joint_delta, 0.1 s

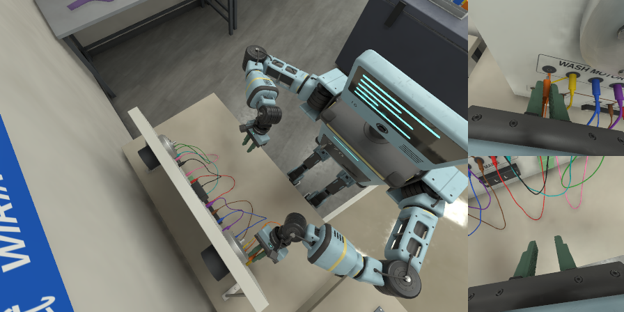R joints 124 72 -90 140 78 -87 72, 408 -295 252, 42 -4 -91, -8 -100 0, 30. L joints 118 22 -93 91 49 -75 77, 663 75 275, 74 1 -67, 1 -100 0, 12. Torso joints 446. Base. Camera 685 -2 1133, -21 -31 -93, -81 59 -1

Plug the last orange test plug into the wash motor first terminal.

R500500500501500500500500 L497492503472501512484488 B500500500
